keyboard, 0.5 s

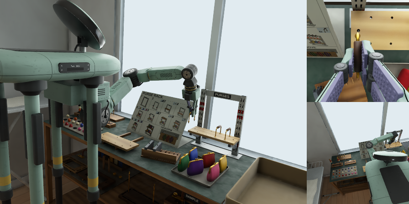R 242 344 1277, 20 94 27, 79 1 -61, 10. Base. Camera 1354, 1 23 97, 100 -6 0

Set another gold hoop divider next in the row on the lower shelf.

> d85 f23 s14 x10
